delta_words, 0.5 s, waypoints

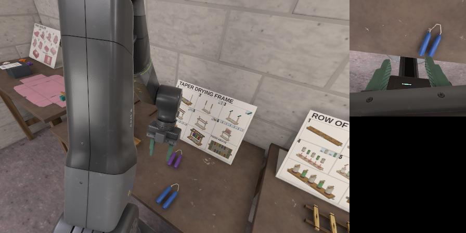R -17 489 397, -11 97 -23, 94 2 -33, 56. Base. Camera 649, 5 61 79, 100 -8 0

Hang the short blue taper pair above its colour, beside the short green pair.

R right 67 down 93 near 44 tipnear 10 cw 17 tipleft 4 B500500500
